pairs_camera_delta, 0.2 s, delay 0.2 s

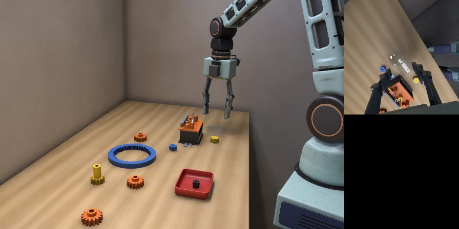R 155 -13 1088, -4 95 30, 83 20 -52, 70. Base. Camera 397, 3 -95 -31

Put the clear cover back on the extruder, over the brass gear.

position x=+0 y=+27 z=+9 rotation rx=+1.7 ry=-19.6 rz=-6.5
